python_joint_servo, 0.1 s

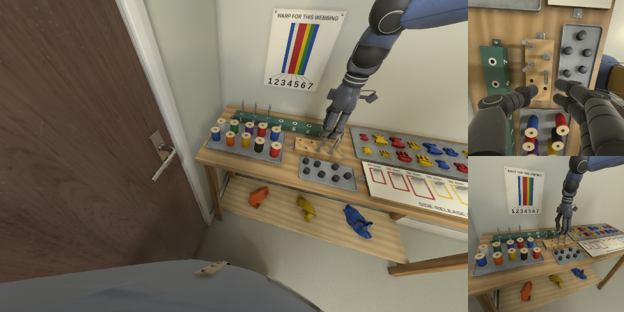R joints 131 34 -127 116 -65 25 -12, 688 -187 137, -1 1 -100, -100 3 1, 27, tips 0 -26 176, 15 24 178, -15 24 178. Torso joints 589. Base. Camera 130 17 541, 63 19 -76, 28 -96 0
arm.servo_j([2.290, 0.594, -2.215, 2.019, -1.139, 0.441, -0.215])
arm.gripper.move(0.027)
arm.move_thumb(0.000, -0.026, 0.176)
arm.move_index(0.015, 0.024, 0.178)
arm.move_middle(-0.015, 0.024, 0.178)
torso.move(0.589)
base.move(0.000, 0.000, 0.000)

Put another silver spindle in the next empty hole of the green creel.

arm.servo_j([2.244, 0.600, -2.215, 2.026, -1.129, 0.394, -0.209])
arm.gripper.move(0.004)
arm.move_thumb(0.000, -0.015, 0.173)
arm.move_index(0.015, 0.016, 0.175)
arm.move_middle(-0.015, 0.016, 0.175)
base.move(0.000, 0.000, 0.001)
